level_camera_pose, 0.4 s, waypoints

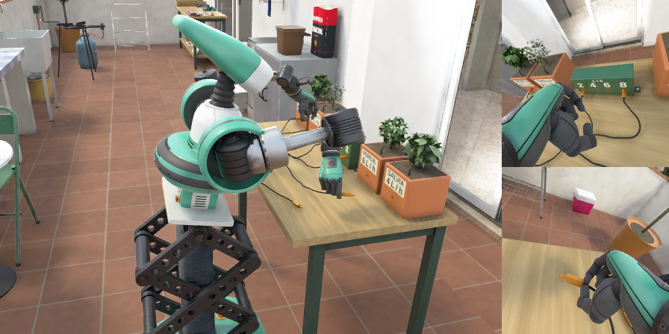R 302 706 1297, 19 98 -5, -21 -1 -98, 0, tips 17 36 106, 19 53 108, 7 45 63, -10 41 57, -22 42 51. L 238 566 1661, 15 98 -14, -65 -1 -76, 12, tips 18 -28 107, 17 -66 108, 7 -43 75, -10 -40 66, -21 -39 59. Base. Camera 758, 1 42 91, 100 -1 0
R575676574519598495479499402000t500500500i500500500m500500500r500500500l500500500 L560641665515598486435499424012t500500500i500500500m500500500r500500500l500500500 B500500500

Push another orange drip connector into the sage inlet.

R583677569519598501505500400000t502511495i503489493r500502499l501499500 L560642665515598486435499424012t500501499i500500501m500500499l499500500
